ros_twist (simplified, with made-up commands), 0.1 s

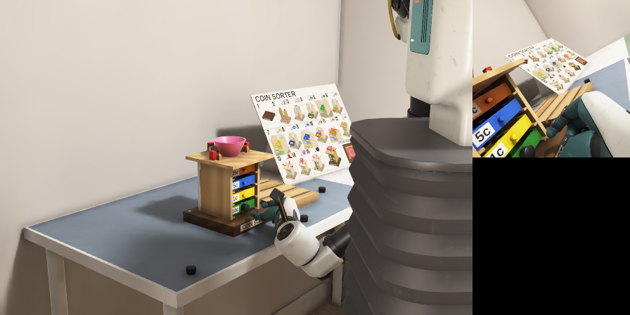R 270 -486 50, 65 -72 -22, -68 -69 26, 15, tips 15 26 125, 15 68 126, 7 43 74, -10 41 65, -21 39 59. Base. Camera 349 850 516, -1 -97 -24, -100 2 -1

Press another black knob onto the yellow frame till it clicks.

twist: {linear: {x: 0.000, y: 0.000, z: 0.000}, angular: {x: 0.00, y: 0.00, z: 0.00}}
gripper: {position: 0.014}
thumb: {thumb_x: 0.000, thumb_y: 0.000, thumb_z: 0.000}
index: {index_x: 0.000, index_y: 0.000, index_z: 0.000}
middle: {middle_x: 0.000, middle_y: 0.000, middle_z: 0.000}
ring: {ring_x: 0.000, ring_y: 0.000, ring_z: 0.000}
little: {little_x: 0.000, little_y: 0.000, little_z: 0.000}
cmd_vel: {linear: {x: 0.000, y: 0.000}, angular: {z: 0.00}}
